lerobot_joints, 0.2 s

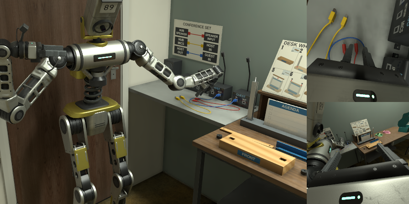R joints 20 47 49 124 -45 91 -15, 265 -276 454, 30 95 -7, 95 -30 4, 110. L joints 29 40 78 57 -55 -107 97, 78 696 40, -55 -9 -83, -16 99 0, 29. Torso joints 463. Base. Camera 1496 -778 737, -74 58 -35, 61 80 3
{"right_j1.pos": 19.8, "right_j2.pos": 47.3, "right_j3.pos": 48.8, "right_j4.pos": 123.8, "right_j5.pos": -44.7, "right_j6.pos": 90.7, "right_j7.pos": -15.4, "right_grip.pos": 100, "left_j1.pos": 28.6, "left_j2.pos": 40.3, "left_j3.pos": 77.8, "left_j4.pos": 56.7, "left_j5.pos": -55.1, "left_j6.pos": -107.0, "left_j7.pos": 96.7, "left_grip.pos": 26, "t1.pos": 462.5, "forward.pos": 0.0, "left.pos": 0.0, "turn_left.pos": 0.0}

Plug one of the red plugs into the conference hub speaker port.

{"right_j1.pos": 19.9, "right_j2.pos": 47.3, "right_j3.pos": 48.8, "right_j4.pos": 123.8, "right_j5.pos": -44.7, "right_j6.pos": 90.7, "right_j7.pos": -15.4, "right_grip.pos": 100, "left_j1.pos": 27.6, "left_j2.pos": 39.5, "left_j3.pos": 79.2, "left_j4.pos": 56.6, "left_j5.pos": -54.4, "left_j6.pos": -105.8, "left_j7.pos": 97.0, "left_grip.pos": 26, "t1.pos": 462.5, "forward.pos": 0.0, "left.pos": 0.0, "turn_left.pos": 0.0}
